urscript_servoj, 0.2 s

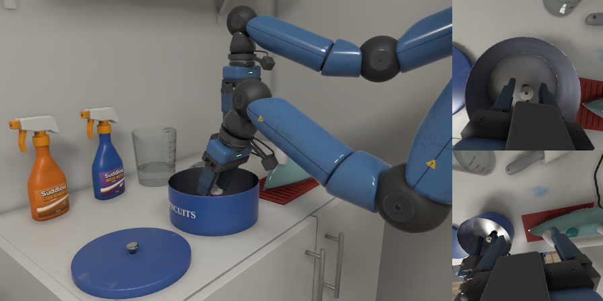R joints -21 59 53 0 -112 21, 677 10 1054, 0 0 -100, 0 -100 0, 94. L joints -5 17 100 -2 -90 4, 623 179 926, 45 0 -89, 0 -100 -1, 50. Torso joints 687. Camera 104 740 1217, 63 -73 -26, -76 -65 -1
servoj([-0.3618, 1.0240, 0.9276, 0.0000, -1.9519, 0.3623]) # right
rq_move(0) # right
servoj([-0.0851, 0.3008, 1.7384, -0.0423, -1.5712, 0.0715]) # left
rq_move(118) # left
set_torso([0.687])

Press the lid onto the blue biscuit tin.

servoj([-0.3621, 1.0243, 0.9268, -0.0001, -1.9514, 0.3625]) # right
servoj([-0.0709, 0.3417, 1.8091, -0.0331, -1.6850, 0.0564]) # left
